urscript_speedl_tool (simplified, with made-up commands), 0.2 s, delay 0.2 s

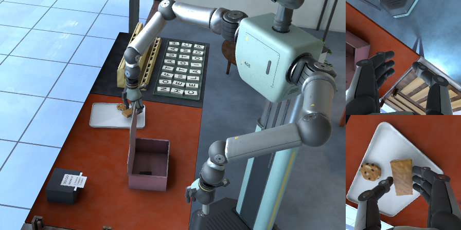R -107 1299 1727, 0 100 1, 70 1 -71, 41, tips 0 -31 145, 23 28 146, 0 28 146, -23 28 146. L 180 1180 1027, -10 97 24, 35 26 -90, 39, tips 0 29 145, 23 -28 146, 0 -28 146, -23 -28 147. Base. Camera 1344, 5 60 80, 100 -8 0

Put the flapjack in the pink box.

right: speedl(in_tool([0.003, -0.003, -0.135, 0.00, 0.00, 0.00]), a=5)
right: rq_move(202)
right: set_thumb([0.000, 0.000, 0.000])
right: set_index([0.000, 0.000, 0.000])
right: set_middle([0.000, 0.000, 0.000])
right: set_ring([0.000, 0.000, 0.000])
left: speedl(in_tool([0.000, 0.000, 0.000, 0.00, 0.00, 0.00]), a=5)
left: rq_move(175)
left: set_thumb([0.000, 0.000, 0.000])
left: set_index([0.000, 0.000, 0.000])
left: set_middle([0.000, 0.000, 0.000])
left: set_ring([0.000, 0.000, 0.000])
set_base([0.000, 0.000, 0.00])
